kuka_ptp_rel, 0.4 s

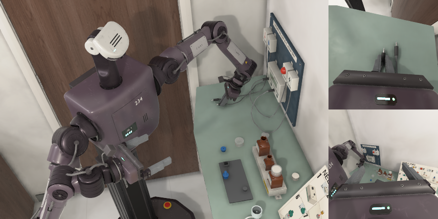R joints 30 51 17 135 -67 33 -91, 365 -99 558, 18 97 -16, 98 -18 3, 110. L joints 16 94 -87 71 -49 36 113, 43 598 15, -35 -35 -87, -71 71 0, 10. Torso joints 852. Base. Camera 964 -503 1407, -57 44 -70, 71 69 -14

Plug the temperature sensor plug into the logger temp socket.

R: PTP_REL {A1 -0.30, A2 0.00, A3 0.31, A4 -0.10, A5 -0.10, A6 0.19, A7 -0.21}
L: PTP_REL {A1 0.86, A2 5.53, A3 2.56, A4 7.09, A5 -2.28, A6 -4.57, A7 -5.25}
L: GRIP(0.2)
